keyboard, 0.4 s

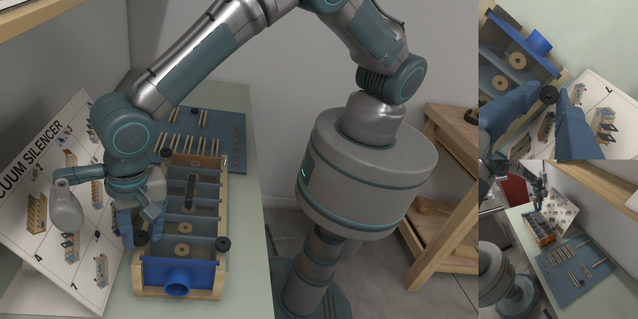R -133 494 392, 0 100 0, -89 0 -46, 31. Base. Camera 621, 8 58 81, 99 -14 0

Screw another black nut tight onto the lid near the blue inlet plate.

> w6 e25 x9
